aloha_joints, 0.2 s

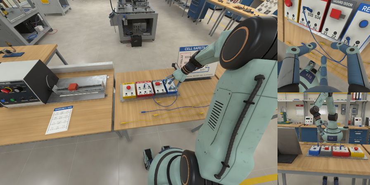R joints 23 26 100 34 56 57, 471 -95 176, 10 41 -91, -19 -89 -42, 46, tips 0 -31 146, 26 15 146, -27 15 146. Torso joints 275. Base. Camera 45 200 715, 58 -8 -81, -14 -99 0
[0.409, 0.448, 1.754, 0.591, 0.983, 1.002, 0.32, 0.000, -0.031, 0.146, 0.026, 0.015, 0.146, -0.027, 0.015, 0.146, 0.275, 0.000, 0.000, 0.000]

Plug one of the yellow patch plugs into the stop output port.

[0.444, 0.502, 1.776, 0.716, 1.065, 0.801, 0.37, 0.000, -0.034, 0.147, 0.030, 0.018, 0.146, -0.030, 0.017, 0.146, 0.275, 0.000, 0.000, 0.000]
